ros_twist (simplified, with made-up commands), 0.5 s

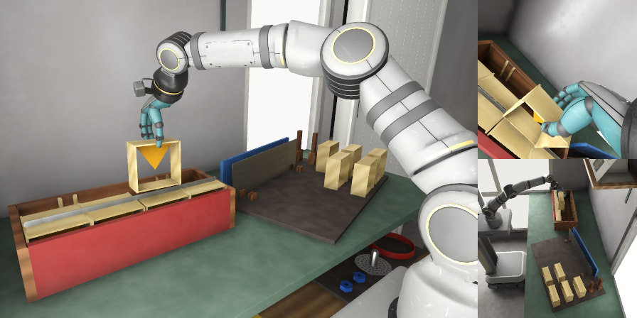R 646 138 250, 0 0 -100, 100 0 0, 38, tips 13 14 104, 20 65 105, 5 64 105. Base. Camera -17 420 428, 75 -60 -30, -62 -79 2

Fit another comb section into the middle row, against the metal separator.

twist: {linear: {x: -0.002, y: 0.002, z: 0.001}, angular: {x: 0.00, y: 0.00, z: 0.00}}
gripper: {position: 0.024}
thumb: {thumb_x: 0.000, thumb_y: 0.000, thumb_z: 0.000}
index: {index_x: 0.000, index_y: 0.000, index_z: 0.000}
middle: {middle_x: 0.000, middle_y: 0.000, middle_z: 0.000}
cmd_vel: {linear: {x: 0.053, y: -0.038}, angular: {z: -0.004}}
